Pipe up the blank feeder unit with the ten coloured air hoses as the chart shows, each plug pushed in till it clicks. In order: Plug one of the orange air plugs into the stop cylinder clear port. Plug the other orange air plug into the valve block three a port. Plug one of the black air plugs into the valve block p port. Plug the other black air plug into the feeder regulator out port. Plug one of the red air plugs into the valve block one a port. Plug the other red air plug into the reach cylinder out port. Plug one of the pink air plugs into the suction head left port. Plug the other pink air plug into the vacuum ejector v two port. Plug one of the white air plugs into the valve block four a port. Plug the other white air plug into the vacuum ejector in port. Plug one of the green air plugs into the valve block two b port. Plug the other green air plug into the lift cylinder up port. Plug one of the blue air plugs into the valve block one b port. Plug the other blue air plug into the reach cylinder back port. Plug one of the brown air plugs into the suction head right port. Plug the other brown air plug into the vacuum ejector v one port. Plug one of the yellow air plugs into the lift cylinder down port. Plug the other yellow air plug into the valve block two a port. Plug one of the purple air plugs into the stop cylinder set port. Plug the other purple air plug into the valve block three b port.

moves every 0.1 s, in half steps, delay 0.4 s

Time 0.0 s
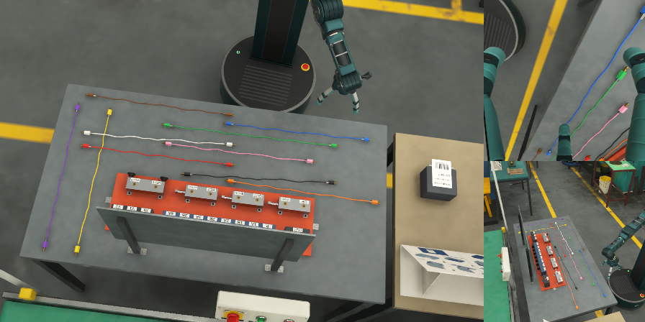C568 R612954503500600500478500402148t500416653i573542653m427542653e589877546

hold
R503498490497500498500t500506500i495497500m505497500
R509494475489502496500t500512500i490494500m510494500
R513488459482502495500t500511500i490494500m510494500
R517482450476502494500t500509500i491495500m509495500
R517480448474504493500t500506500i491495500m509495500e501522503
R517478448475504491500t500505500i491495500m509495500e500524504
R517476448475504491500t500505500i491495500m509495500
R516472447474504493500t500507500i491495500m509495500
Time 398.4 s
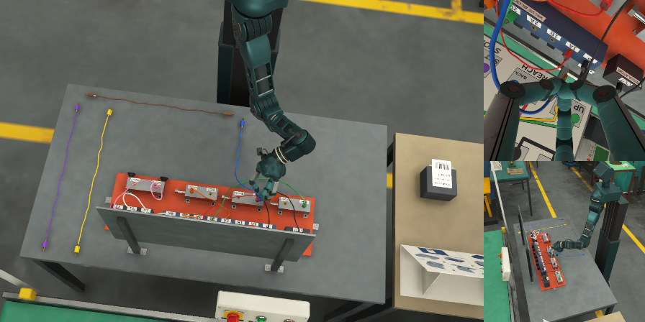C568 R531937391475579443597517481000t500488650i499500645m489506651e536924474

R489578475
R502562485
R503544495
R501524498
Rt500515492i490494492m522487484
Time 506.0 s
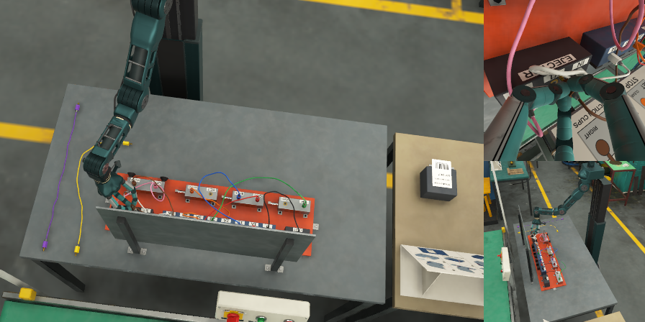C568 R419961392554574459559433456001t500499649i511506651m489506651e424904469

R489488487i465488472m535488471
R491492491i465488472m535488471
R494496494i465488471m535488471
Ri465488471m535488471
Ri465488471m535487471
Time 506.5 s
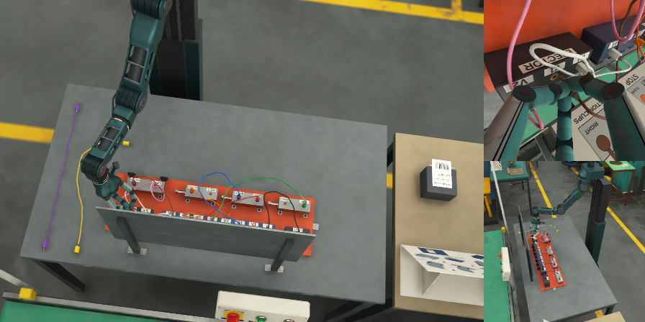C568 R418959390554574460559432456001t500499649i511506651m489506651e422902467

Ri465488471m535487471
Ri465489471m535487471
Ri465489471m535487471
R502504501499502502500i465489471m535487471
R503510499496506503500i465489471m535487471
R503512499i465489471m535487471
R502510501i465489471m535487471
R502508501i465489471m535487471
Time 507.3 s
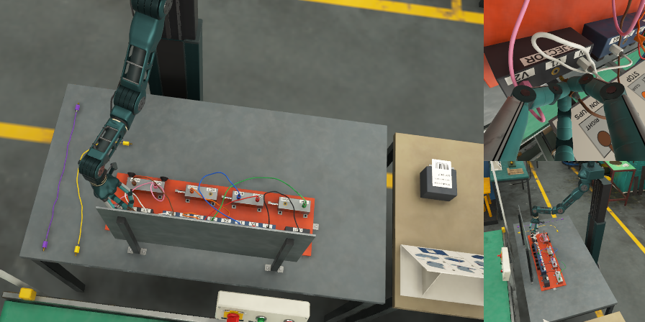C568 R416959389554574459559433456001t500499649i511506651m489506651e422901466

R500508500i465489471m535487471
R500506500i465489471m535487471
R500506500i465489471m535487471
Ri465489471m535487471
Ri465489471m535487471
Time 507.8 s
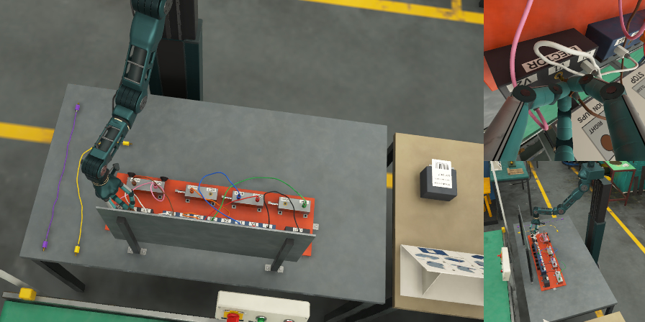C568 R417961389552574457559432455001t500499649i511506651m489506651e423902467

Ri465489471m535487471
Ri465489471m535487471
Ri465489471m535487471
Ri465489471m535487471
Ri465489471m535487471
R500504500i465489471m535487471
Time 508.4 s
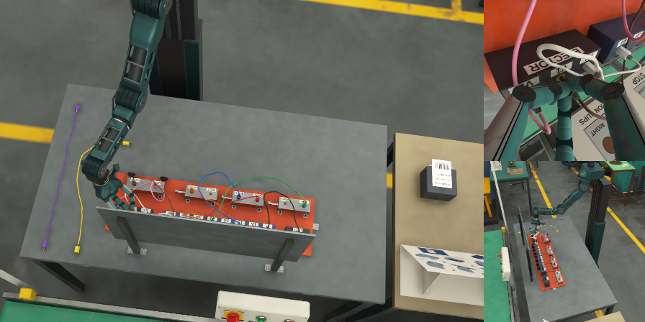C568 R417962389552574457559432455001t500499649i511506651m489506651e422902467

R500508500i465489471m535487471
R501510498i465489471m535487471
R501512498i465489471m535487471
Ri465489471m535487471
Ri465489471m535487471
R500504500i465489471m535487471
R500500500i465489471m535487471
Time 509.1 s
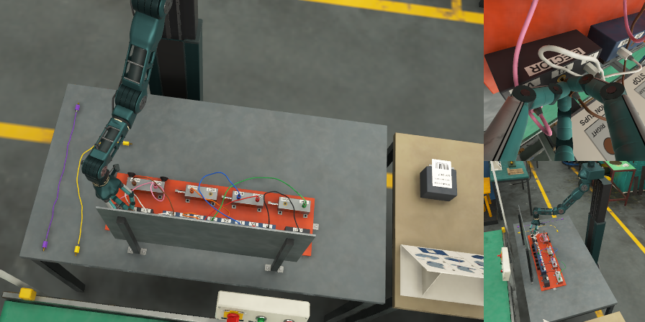C568 R417963389552573457559432456001t500499649i511506651m489506651e422902467

Ri465489471m535487471
Ri465489471m535487471
R500500500499500502500i465489471m535487471
Ri465489471m535487471
Ri465489471m535487471
Rt500502499i468489476m531488476
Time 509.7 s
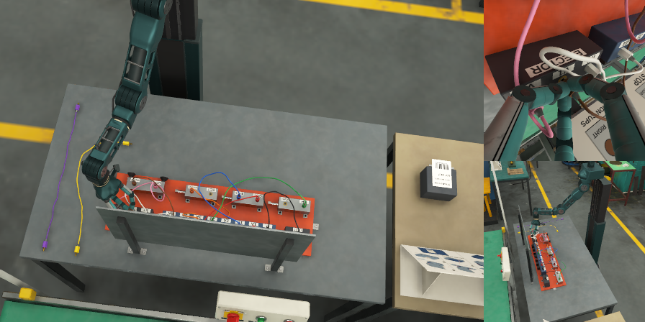C568 R417963389552574457559432455001t500499649i511506651m489506651e422902467

Rt500501500i486495492m514495492
Rt500499500i501500500m499500500
hold
Rt500498500i502501500m498501500
Rt500497500i502501500m498501500
Rt500494501i504502500m496502500
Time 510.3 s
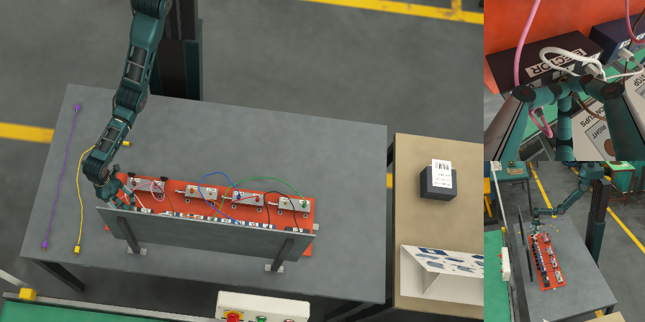C568 R417963389552574457559433456001t500499649i511506651m489506651e423902467

Rt500486502i507504500m493504500
Rt500486503m494503501
Rt500489503i503502501m497502501
Rt500494502i500500501m500500501
R500498500t500493502
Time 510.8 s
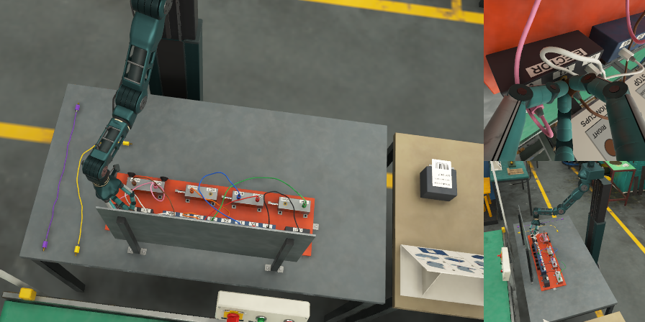C568 R417964389552574457559433456011t500494649i515509652m485509652e423902467

R500496500t500492502
R503496499506500506500t500492502
R505498496513500514500
R508498493519498520500t500494502
R509498491520498522500
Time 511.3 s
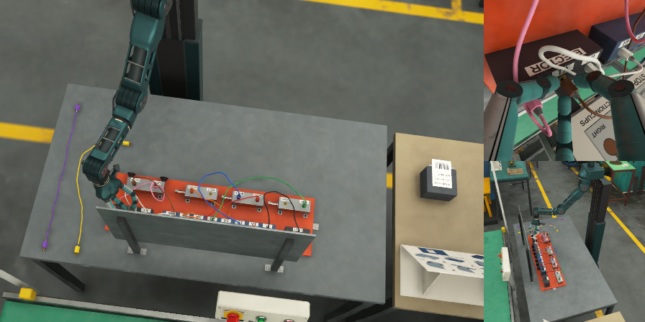C568 R417963389552574457559433456024t500482651i519511653m481511653e423902467

R509498491520498525500t500496502
R509498491519500524500
R508496493517500519500t500498501
R507496495515500515500
R504498497509498509500t500502499
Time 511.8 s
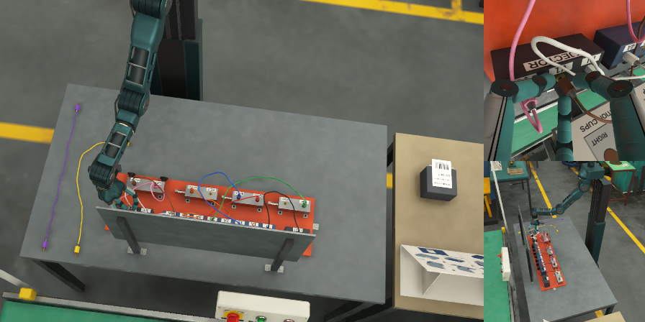C568 R418962388542584466567446449027t500478652i519511653m481511653e426899461

Rt500504499
R500498500501500503500
Rt500503500i498499500m502499500
R501500498500500500500t500506500i496497500m505497500
Rt500506500
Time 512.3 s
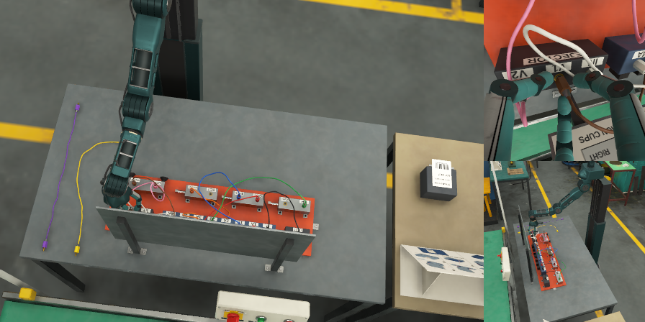C568 R419962387528594479575465443028t500475654i519511653m481511653e430892453

Rt500506500i495497500m505497500
Rt500506500i495497500m505497500
Rt500501500i495497500m505497500
Rt500504498i497498498m504498498
Rt500513493i485491490m516491490
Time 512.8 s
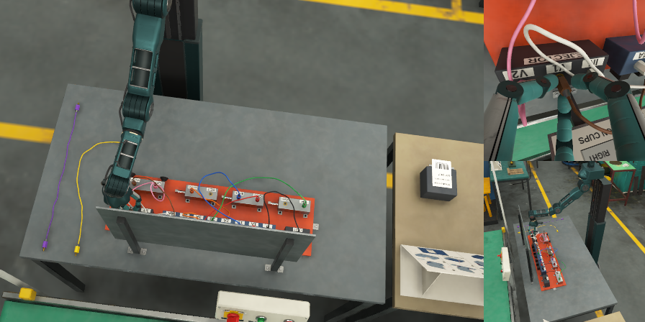C568 R420962387527594480575466443017t500484653i515509653m486508653e430892453

Rt500523487i475485481m526485480
Rt500526484i470483476m531482475
Rm530483476
R501500498
R503504499501500503500
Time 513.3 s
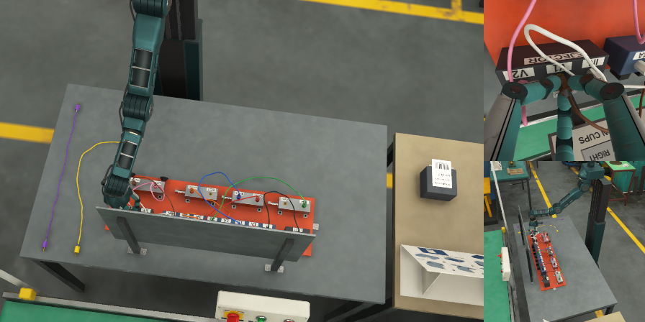C568 R419962387527594480575466443010t500487653i512507652m489507653e430892453

R503508499
R504512497
R504516497
R505520498
R505524498
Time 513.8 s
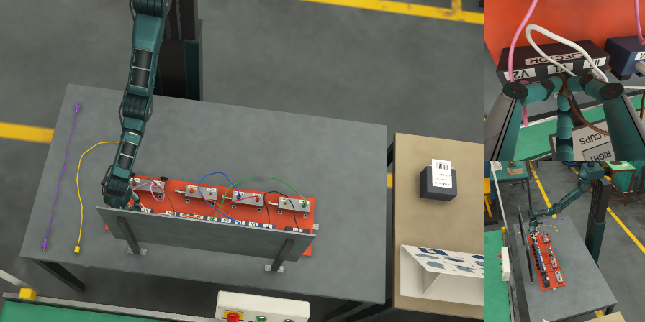C568 R419962387526595480576467443008t500488652i511506652m489506652e431891452

R505526498
hold
hold
R504512497
R504506497
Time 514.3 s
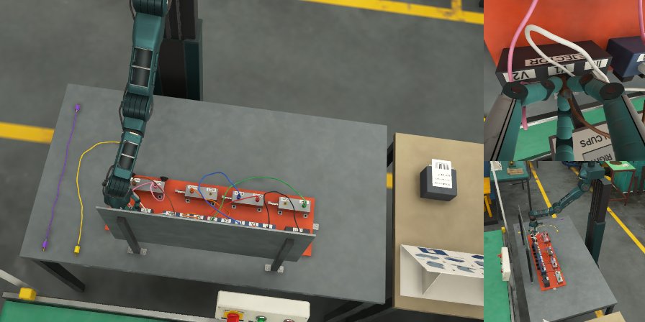C568 R419964387525595480576468443008t500488652i511506651m489506652e430890451

R503500499
R503496499
R503494499
hold
hold
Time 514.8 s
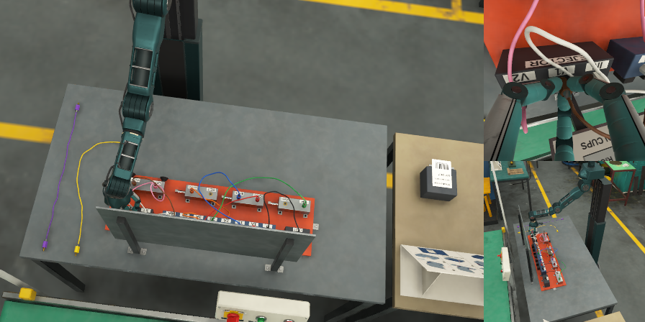C568 R419964387525595480576468443008t500488652i511506651m489506652e431891452

R503500499
R503506499t500519489i478487484m523487483
R503508499t500507497i492495496m509495496
Rt500499500i501500500m499500500
Rt500499500
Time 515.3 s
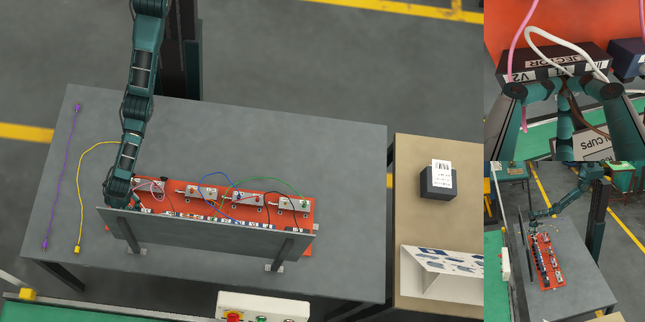C568 R419964387525595480576468443008t500488652i511506651m489506652e431891452

Rt500498500i501501500m499501500
Rt500498500i501501500m499501500
Rt500493501i505503500m495503500
Rt500492501i506503500
Rt500491502
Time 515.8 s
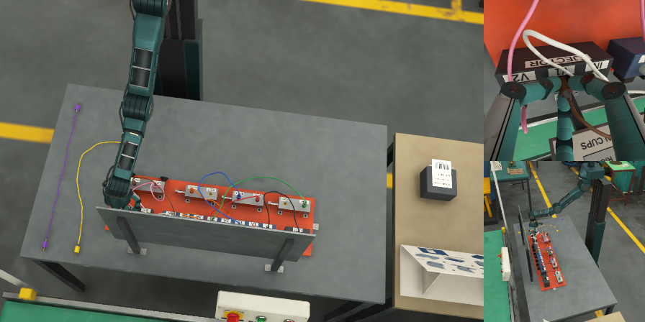C568 R419964387525595480576468443012t500486652i513507652m487507653e431890452

Rt500491502i502501501
Rt500490503
Rt500490503
Rt500490504
Rt500490504
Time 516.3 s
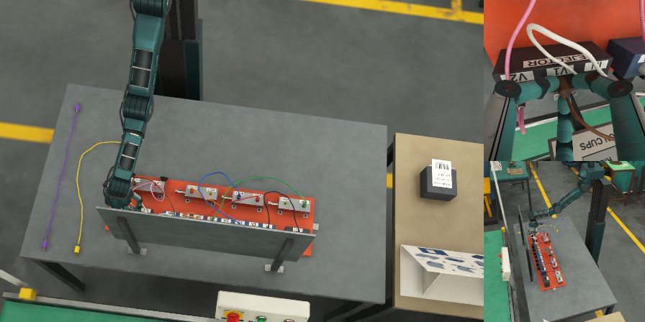C568 R420964387526595480576467443022t500483650i518510652m482510653e431890452

Rt500490504
R495504504t500487504i503502500m497501500
R492488507t500486504
R487466511t500486504
R483440514t500494502
R483420514t500506499
R488422514490500501500t500509498
R491434511479500504500t500508498
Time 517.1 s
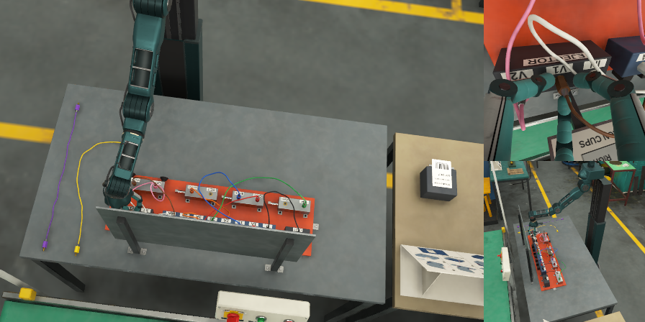C568 R419962387525595480576467443031t500474653i520511652m481511653e431891452

R492446510472502505500
R494452506466504504500
R496450507464504503500
R495444509463506500500
R495438509463508496500
